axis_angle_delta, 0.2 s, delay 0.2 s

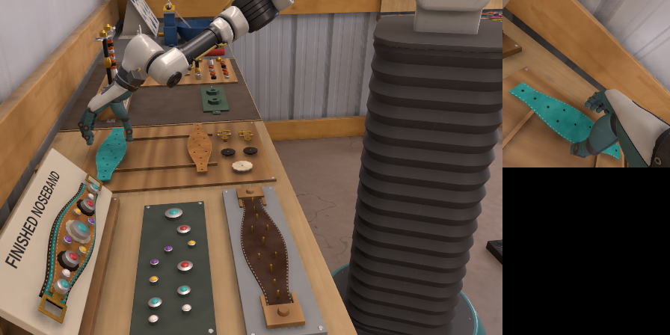R 325 -745 44, 0 0 -100, 43 -90 0, 78, tips 15 0 125, 21 93 125, 4 94 125, -13 95 122, -27 95 107. Base. Camera 1223 -106 498, -85 -26 -46, -29 96 0

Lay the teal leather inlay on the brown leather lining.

position: 0.1 0.2 -0.8; gripper: 7.8; thumb: 0.0 0.0 0.0; index: 0.0 -0.1 0.0; middle: 0.0 -0.1 0.0; ring: 0.0 0.0 0.0; little: 0.0 0.0 0.0
base: 0.0 0.0 0.0
